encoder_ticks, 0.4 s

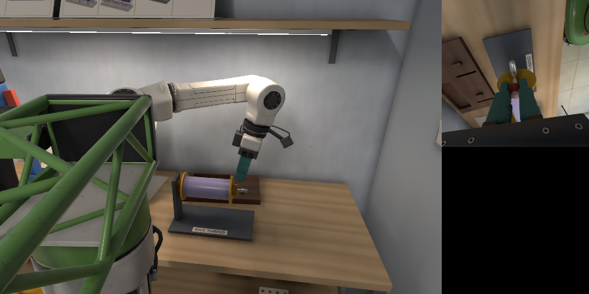R joints -16 111 90 86 -108 -106 -151, 749 -205 177, -3 25 -97, -99 14 7, 16. Torso joints 299. Base. Camera 37 -165 589, 91 2 -42, 2 -100 0
1867,3313,3068,3026,822,841,328,16,299,0,0,2048

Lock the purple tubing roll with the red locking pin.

1867,3310,3069,3027,824,844,327,0,299,0,0,2048
